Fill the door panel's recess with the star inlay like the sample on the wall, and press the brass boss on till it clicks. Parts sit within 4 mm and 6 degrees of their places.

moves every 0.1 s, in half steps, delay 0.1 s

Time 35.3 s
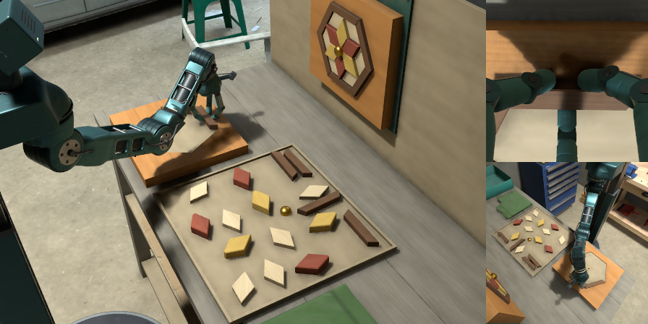C538 R456761643495600499494499400028t500480651i517510651m478513652e424735578

Rt500495501i504502501m501499499
Rt500492501i508504502m497502500
Rt500492501i508505501
Ri506504501m497502500
Ri503501500m499501500
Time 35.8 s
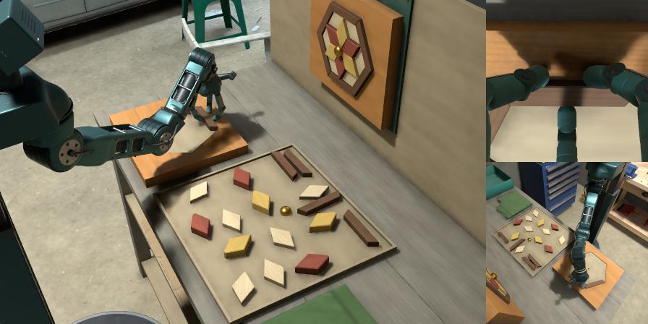C538 R456761643495600499494499400041t500471652i524514652m475514652e424735578

hold
hold
R500484500t500501500
R500466500
R500456500
R500462500
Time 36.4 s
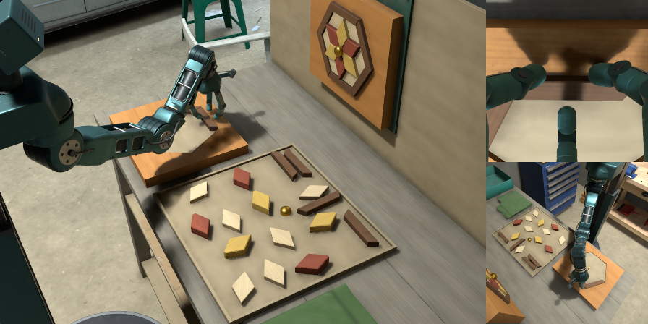C538 R456757643496600499494499400043t500471652i526515652m474515652e425732580

R500476500
R500490500498500499500
hold
R500500500
B499500500
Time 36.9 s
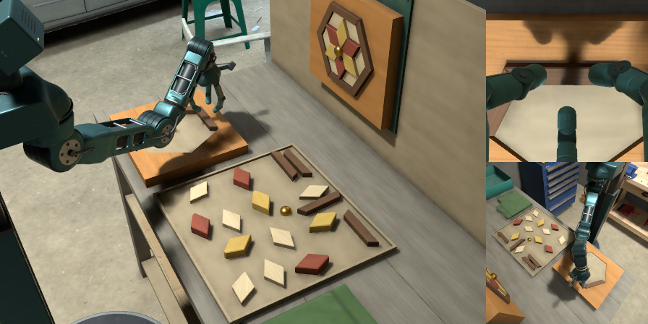C538 R456753643496600499494498400043t500471652i526515652m474515652e426730581

B491500500
B476500500
B460500500
B450500500
B448500500
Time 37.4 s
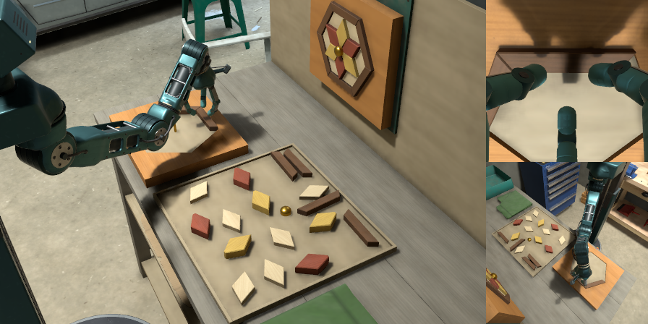C538 R447754638495600498494498400043t500471652i526515652m474515652e413730574

B455500500
B468500500
B486500499
B497500494
B502500484
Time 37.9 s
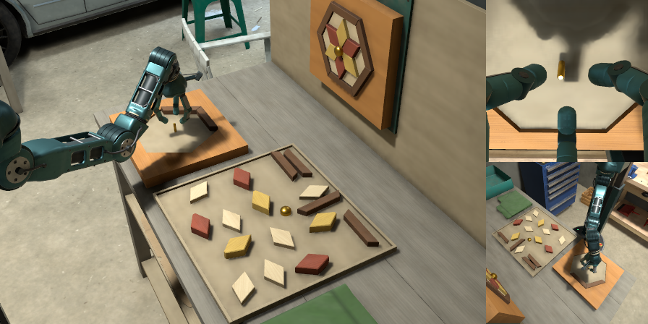C538 R432752629496600499494499400043t500471652i526515652m474515652e402730566

B501500471
R501498496 B500500460
B500500449
B500500440
B500500432
